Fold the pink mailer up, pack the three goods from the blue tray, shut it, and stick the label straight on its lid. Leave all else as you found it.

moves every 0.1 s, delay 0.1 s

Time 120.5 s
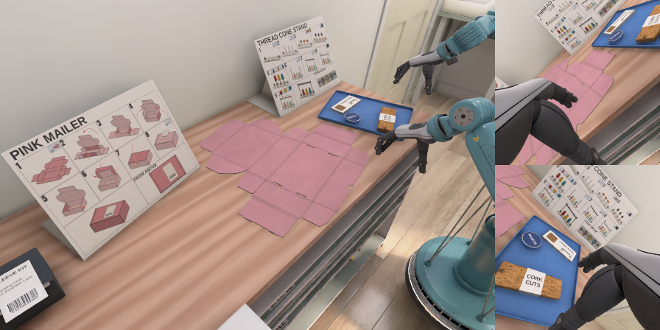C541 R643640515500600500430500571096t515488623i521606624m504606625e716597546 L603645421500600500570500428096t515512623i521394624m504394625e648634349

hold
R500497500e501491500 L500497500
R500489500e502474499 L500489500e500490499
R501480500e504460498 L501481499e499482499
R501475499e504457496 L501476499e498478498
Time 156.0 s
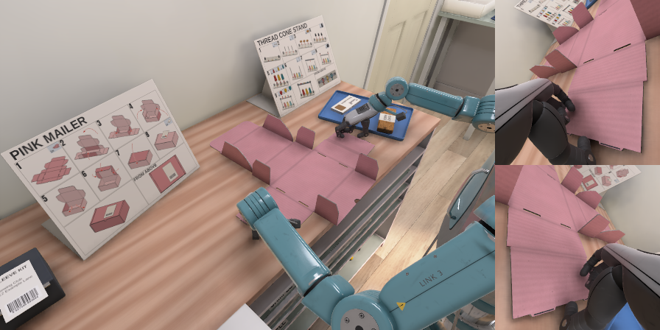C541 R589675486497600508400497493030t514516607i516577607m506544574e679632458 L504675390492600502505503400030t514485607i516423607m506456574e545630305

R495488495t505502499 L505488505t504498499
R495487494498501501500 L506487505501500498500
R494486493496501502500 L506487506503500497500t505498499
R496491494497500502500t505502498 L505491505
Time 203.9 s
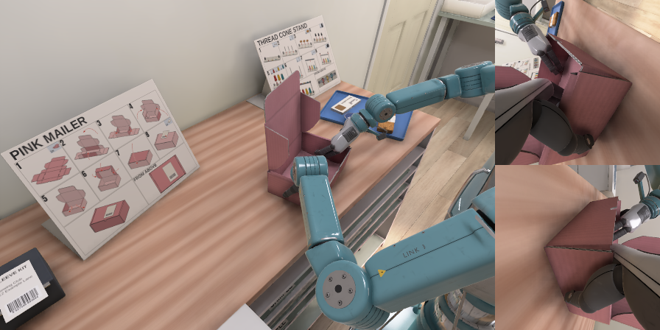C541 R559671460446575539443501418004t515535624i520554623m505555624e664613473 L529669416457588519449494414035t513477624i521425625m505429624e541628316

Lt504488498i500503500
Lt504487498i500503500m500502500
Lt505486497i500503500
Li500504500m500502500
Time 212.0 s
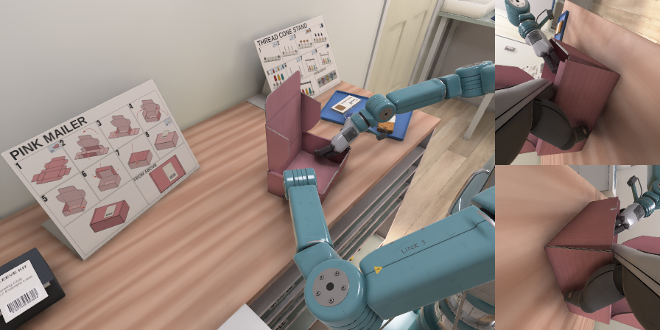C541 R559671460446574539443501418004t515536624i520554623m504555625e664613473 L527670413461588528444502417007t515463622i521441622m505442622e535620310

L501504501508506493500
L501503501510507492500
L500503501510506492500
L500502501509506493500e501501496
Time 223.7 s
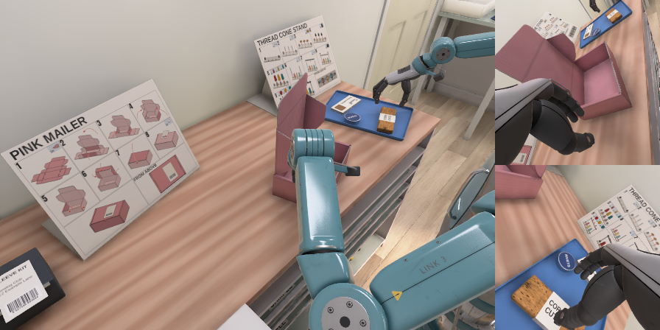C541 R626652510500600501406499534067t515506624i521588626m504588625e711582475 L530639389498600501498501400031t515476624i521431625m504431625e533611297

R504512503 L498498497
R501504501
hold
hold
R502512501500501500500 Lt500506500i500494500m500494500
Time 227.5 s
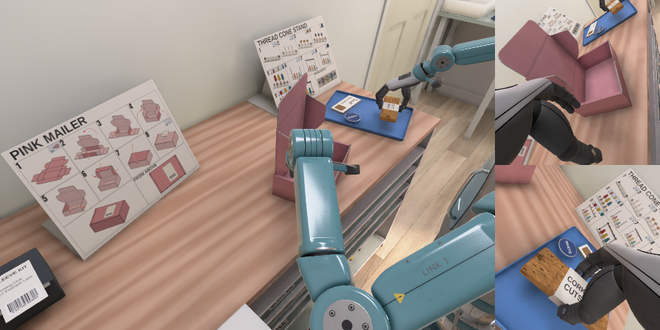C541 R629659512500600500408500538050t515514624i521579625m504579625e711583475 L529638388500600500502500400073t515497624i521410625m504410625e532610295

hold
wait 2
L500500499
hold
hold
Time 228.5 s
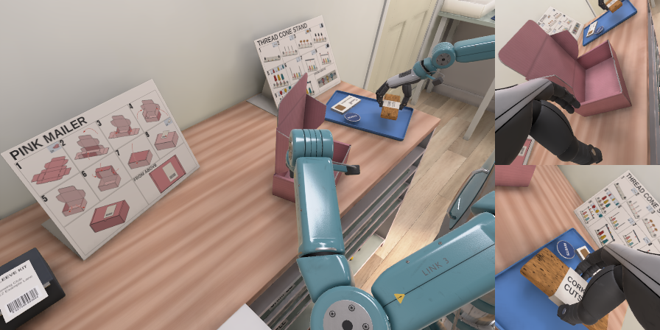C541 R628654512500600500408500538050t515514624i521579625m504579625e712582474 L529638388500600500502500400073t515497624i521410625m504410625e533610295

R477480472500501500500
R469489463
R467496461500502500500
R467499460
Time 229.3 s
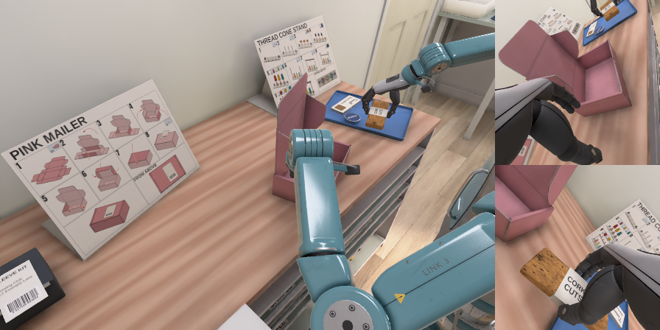C541 R603648480500600500409500541050t515514624i521579625m504579625e697586480 L529638388500600500502500400073t515497624i521410625m504410625e533610295

R467500460500502500500
R467499460
R467499460
R467499460500501500500
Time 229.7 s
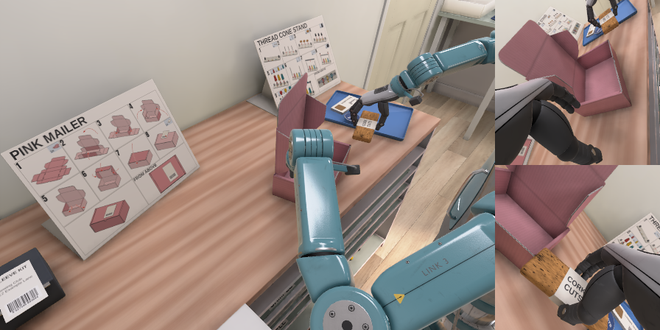C541 R589647463500600500410500543050t515514624i521579625m504579625e678593482 L529638388500600500502500400073t515497624i521410625m504410625e532610295

R467499460e449511495
R467499460500501500500e448509491
R467499460500501500500e449509487
R467500460500501500500e450509483
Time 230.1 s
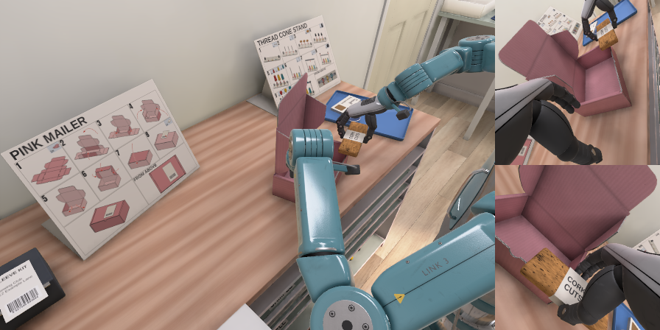C541 R576647448500600500410500544050t515514624i521579625m504579625e662596480 L529638388500600500502500400073t515497624i521410625m504410625e532610295

R466500461500501500500e451508480
R463500466500501501500e453505477
R459502475500501501500
R458510489
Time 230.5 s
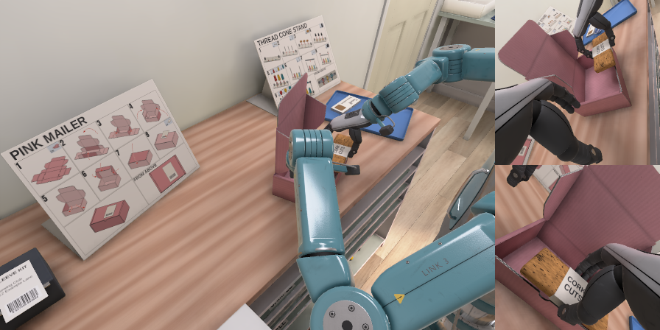C541 R559648431500600500411500546050t515514624i521579625m504579625e636600469 L529638388500600500502500400073t515497624i521410625m504410625e532610295

R461520500
R475533505t499513499
R489541504
R498539502e502516492
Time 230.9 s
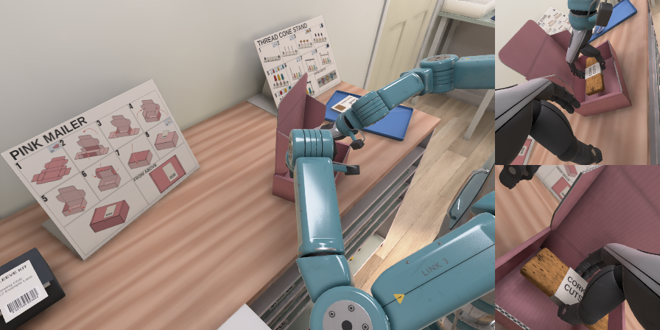C541 R547660431500600500411500546050t514514624i521579625m504579625e630606461 L529638388500600500502500400073t515497624i521410625m504410625e532610295

R501531501e502511494
R501521501
R501514500
R500506501t502514498
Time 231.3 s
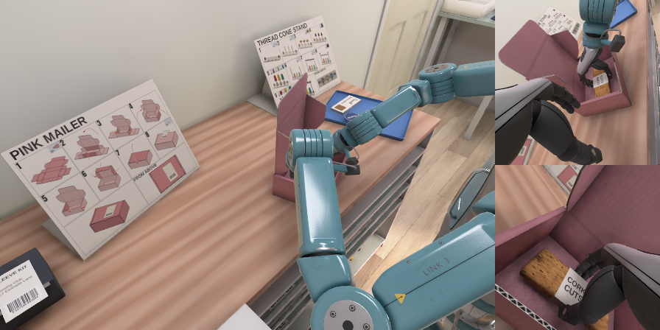C541 R547670431500600500411500546050t513514624i521579625m504579625e631610459 L529638388500600500502500400073t515497624i521410625m504410625e533610295

R500502500
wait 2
Rt501510499i500494499m500496499
Rt500503500i500498500m500499500
Rt500499500i500501500m500501500
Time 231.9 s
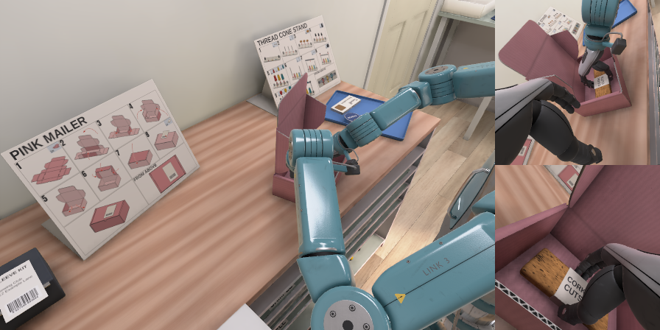C541 R547671431499600500411500546050t515514624i521579625m504580625e631610459 L529638388500600500502500400073t515497624i521410625m504410625e533610295

Rt500499500i500501500m500501500
Rt500499500i500502500m500502500
Rt500498500i500502500m500503500
Rt500494500i500505500m500506500
Rt500490500i500510500m500510500
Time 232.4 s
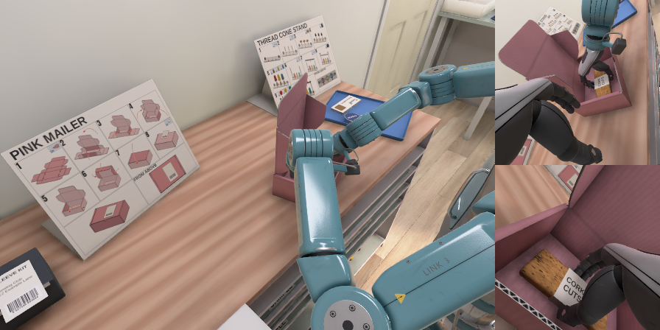C541 R547671431499600500411500546056t514511624i521582625m504583625e631610459 L529638388500600500502500400073t515497624i521410625m504410625e533610295

Rt501492500m500507500
Rm500504500
hold
hold
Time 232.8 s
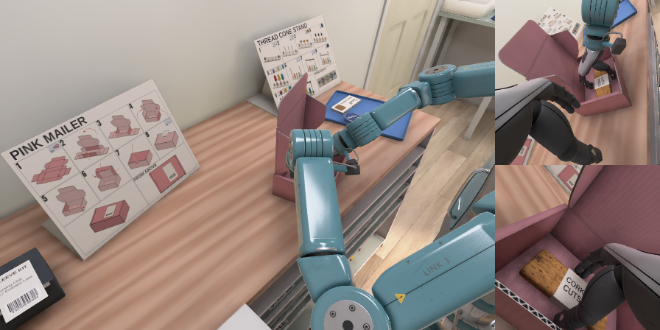C541 R547671432500600500411500546074t515502624i521591625m504591625e631610459 L529638388500600500502500400073t515497624i521410625m504410625e533610295

R500499500
R500493500
R500484500
R500473500
R501465501
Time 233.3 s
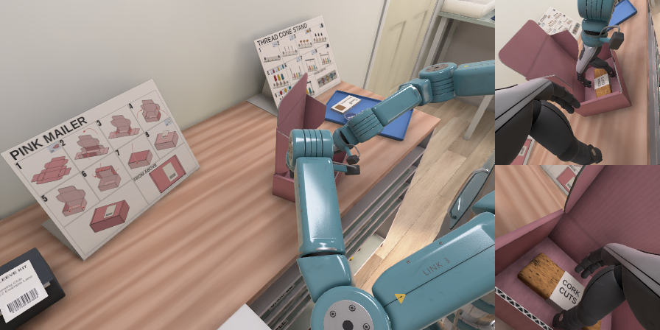C541 R547666431499600500411500546074t515502624i521591625m504591625e631609460 L529638388500600500502500400073t515497624i521410625m504410625e533610295

R508459500e500480512
R517458500500500499500e506479516
R531471504e519486520
R542485510e531493523
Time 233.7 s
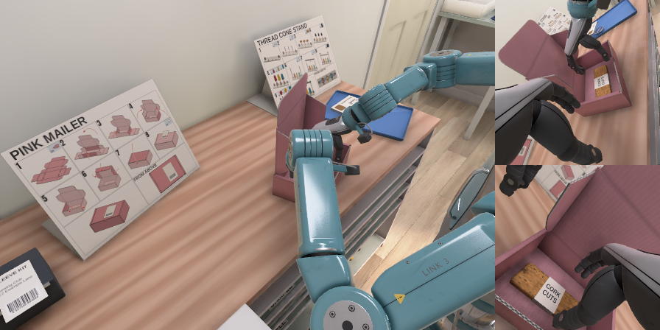C541 R552649432500600500411500546074t515502624i521591625m504591625e632601465 L529638388500600500502500400073t515497624i521410625m504410625e533610295

R542495523500498500500e541496525
R536499534500496500500e547494525
R531501541500495499500e548491522
R528500544500495499500e548489517
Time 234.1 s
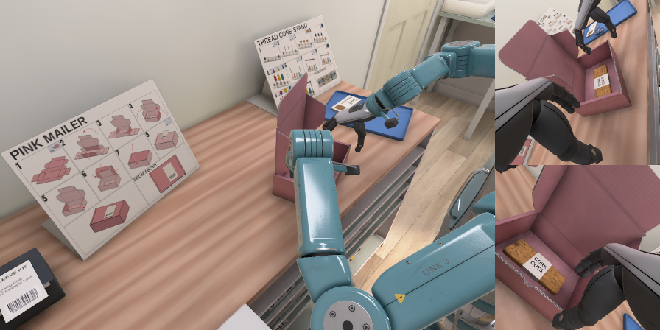C541 R569647443499600500410499543074t515502624i521591625m504591625e648598475 L529638388500600500502500400073t515497624i521410625m504410625e533610295

R526500545500495499500e547488513
R526500545500495500500e546487510
R526501545500495500500
R525501545500495500500
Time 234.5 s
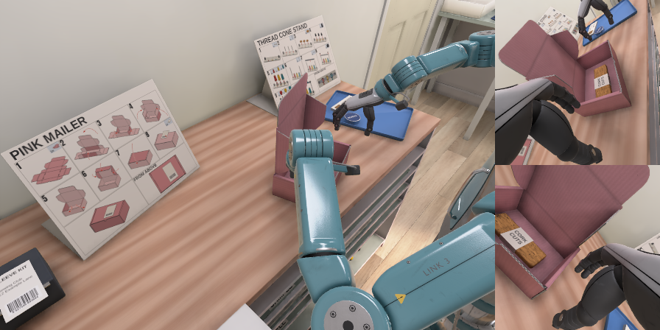C541 R582647465500600500406500535074t515502624i521591625m504591625e673592482 L529638388500600500502500400073t515497624i521410625m504410625e533610295

R522501546500495500500
R519502548500495500500
R515504549500495500500
R513505550500494500500
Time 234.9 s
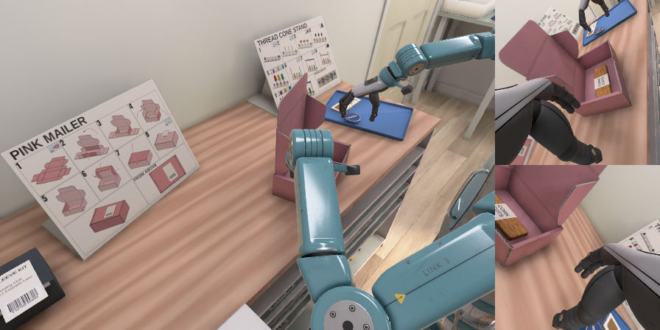C541 R590648485500600500404500528074t515502624i521591625m504591625e685588482 L529638388500600500502500400073t515497624i521410625m504410625e533610295

R512506550500494499500
R512506549500494499500
R511506546500494500500
R509508541501495500500
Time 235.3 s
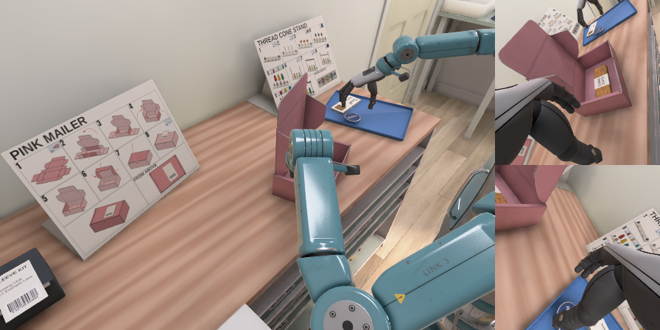C541 R594650504500600499402500520074t515502624i521591625m504591625e686588482 L529638388500600500502500400073t515497624i521410625m504410625e533610295

R506514528501496500500
R504518515
R502512506
Re498498501
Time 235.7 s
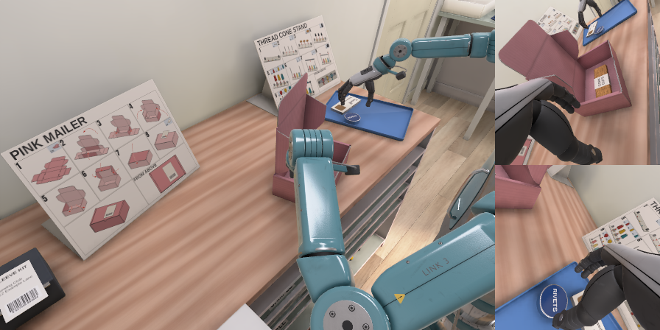C541 R597656514500600500401500516074t515502624i521591625m504591625e683591482 L529638388500600500502500400073t515497624i521410625m504410625e533610295

hold
hold
R500512500m500501500
R500524500
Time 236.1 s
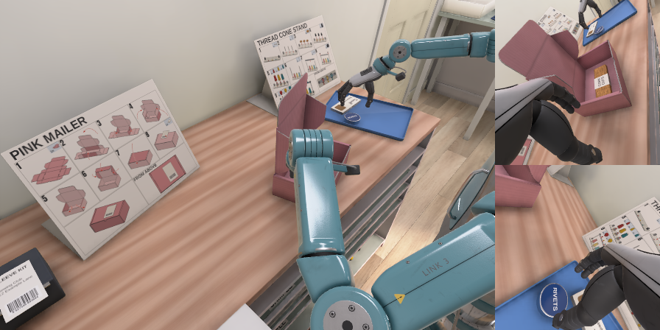C541 R596657515500600500401500516074t515502624i521591625m504591625e683590482 L529638388500600500502500400073t515497624i521410625m504410625e533610295

R500530500
R500527500
R500521500
R500514500
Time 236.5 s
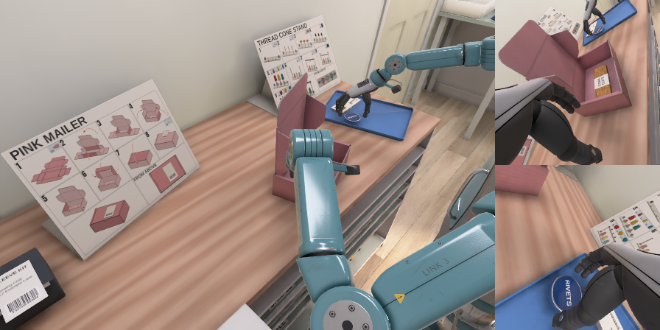C541 R596669514500600500401500516074t515502624i521591625m504592625e680597481 L529638388500600500502500400073t515497624i521410625m504410625e533610295

R500508500
hold
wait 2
Rt500506500i500494500m500494500
Rt500512500i500488500m500489500
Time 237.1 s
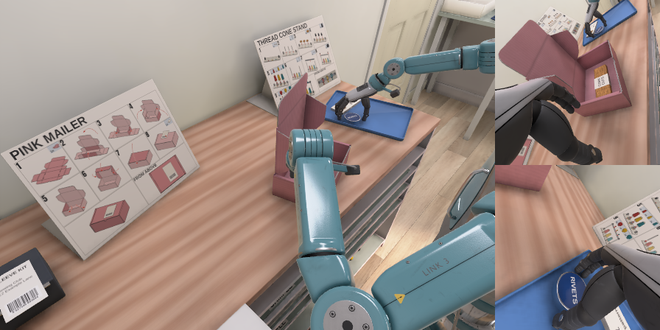C541 R596671514500600500401500516074t515502624i521591625m504592625e679598481 L529638388500600500502500400073t515497624i521410625m504410625e533610295

Rt500512500i500487500m500488500
Rt500511500i500488500m500488500
Rt500502500i500498500m500501500
Rt501512499i500494499m500501499
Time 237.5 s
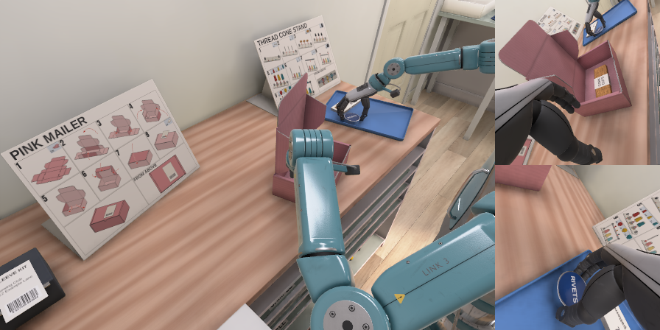C541 R596671515500600500401500516054t515511624i521580625m504579625e679598481 L529638388500600500502500400073t515497624i521410625m504410625e533610295

Rt501522497i499488498m500498499
Rt501523497i499485498m500494499
Rt502524496i499481497m500491499
hold
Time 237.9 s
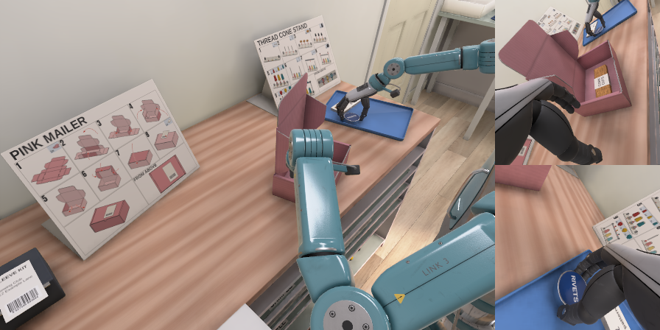C541 R597671515500600500401500516052t515513624i521581625m504580625e679598481 L529638388500600500502500400073t515497624i521410625m504410625e533610295

Rt502524496
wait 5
R500498500
R500495500
R500490500
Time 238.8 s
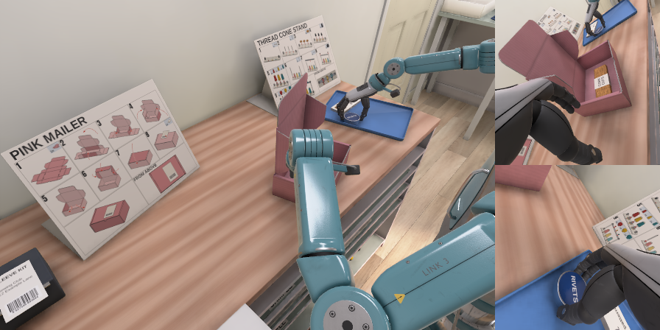C541 R597671515500600500401500516052t515513624i521580625m503579625e679597481 L529638388500600500502500400073t515497624i521410625m504410625e533610295

R500485500
R500478500
R500472500
R500475500
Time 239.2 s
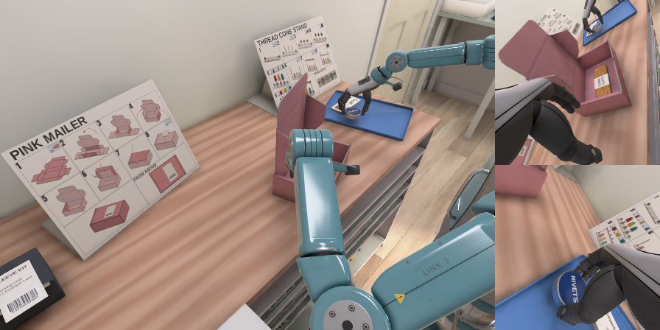C541 R597664515500600500401500516052t515513624i521580625m503579625e681595481 L529638388500600500502500400073t515497624i521410625m504410625e533610295

R500487500
hold
hold
R500487499e502491502
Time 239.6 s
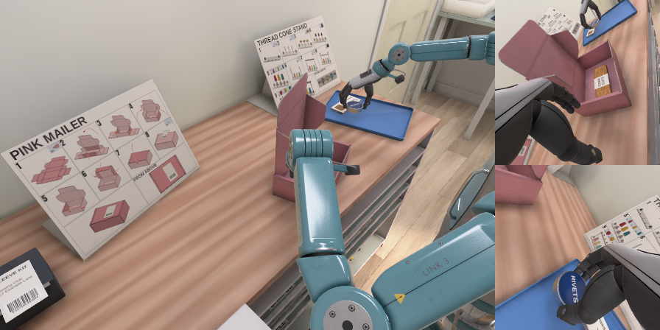C541 R597659515500600500401500516052t515513624i521580625m503579625e683592482 L529638388500600500502500400073t515497624i521410625m504410625e533610295

R499475496
R495473481500502500500
R491480464500504500500
R489488453500506500500
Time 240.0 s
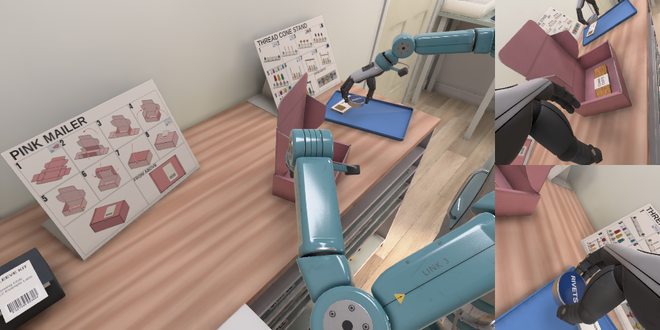C541 R595649507500600500402500518052t515513624i521580625m503579625e686587483 L529638388500600500502500400073t515497624i521410625m504410625e532610295

R489495449499506500500
R488498448499506500500
R487499449499506500500
R485498450500506500500
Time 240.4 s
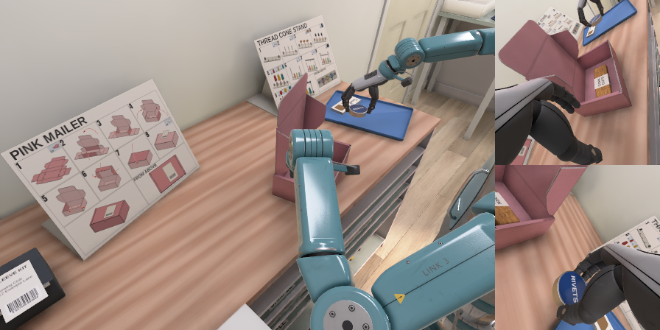C541 R591648487500600500403500526052t515513624i521580625m503579625e686587483 L529638388500600500502500400073t515497624i521410625m504410625e532610295

R483499451500506500500e477506501
R478499452499506500500e467508500
R475499454499505500500e462510498
R473500455499505500500e458512496
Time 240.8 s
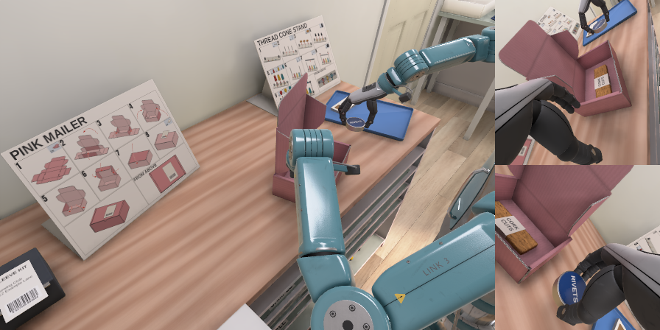C541 R581647464500600500406500535052t515513624i521580625m503579625e672591482 L529638388500600500502500400073t515497624i521410625m504410625e533610295

R473499455500505500500e455511493
R473500454500505500500e453511489
R473499455500504500500e452510484
R472500456500504500500e452510480
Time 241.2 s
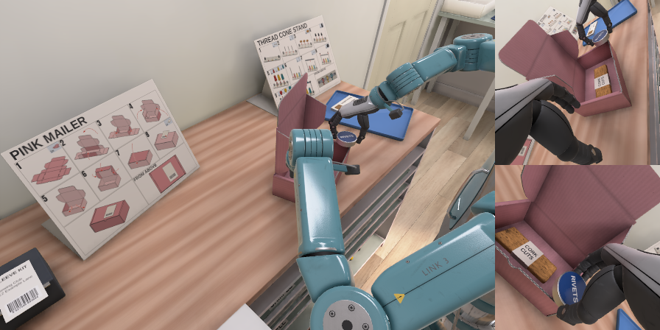C541 R571647447500600500409500541052t515513624i521580625m503579625e657595479 L529638388500600500502500400073t515497624i521410625m504410625e532610295

R470500457500504501500e452508477
R466501461500503501500
R462501466500502500500
R459504470
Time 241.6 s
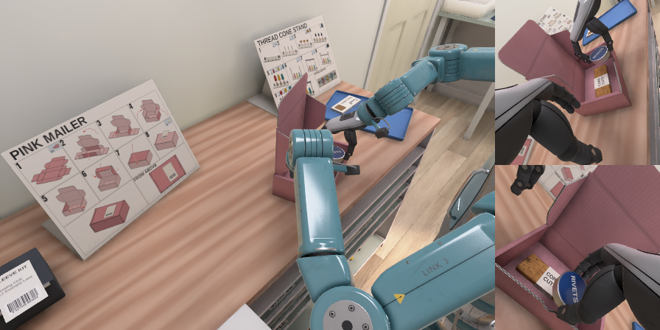C541 R557647429500600500411500546052t515513624i521580625m503579625e637599469 L529638388500600500502500400073t515497624i521410625m504410625e533610295

R458508475
R467521483e476506473
R479533490e487512479
R491535496500500501500e496515486
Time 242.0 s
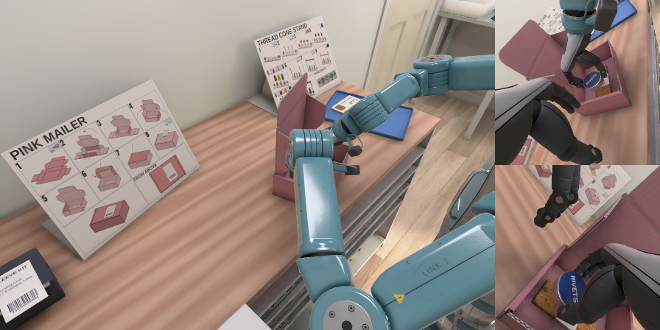C541 R541656419501600500411501546052t515513624i521580625m503579625e621602454 L529638388500600500502500400073t515497624i521410625m504410625e533610295

R498531499e501514492
R500522501
R500514501
hold
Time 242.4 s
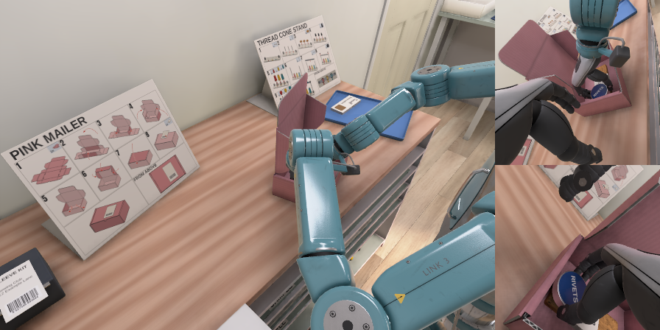C541 R541665419500600500411500546052t515513624i521580625m503579625e621606451 L529638388500600500502500400073t515497624i521410625m504410625e533610295

hold
R500500500
hold
hold
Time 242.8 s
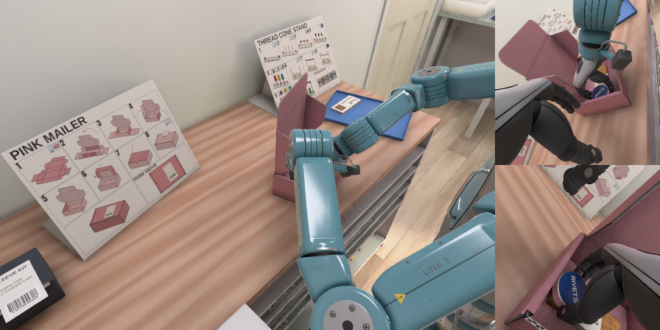C541 R541667419500600500411500546053t515512624i521580625m504579625e622607451 L529638388500600500502500400073t515497624i521410625m504410625e533610295

hold
Rt501513498i499491499m501496499
Rt500501500i500499500m500499500
Rt500499500i500501500m500501500
Rt500499500i500502500m500502500
Rt500499500i500502500m500503500
Rt500498500i500503500m500503500
Rt500493500i500507500m500507500
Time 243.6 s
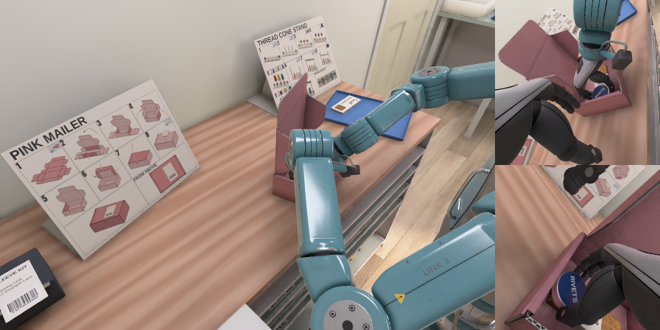C541 R541667419500600500411500546057t515510624i521583625m503582625e622607451 L529638388500600500502500400073t515497624i521410625m504410625e533610295

Rt500495500i500505500
hold
Rm501502500
R500496500
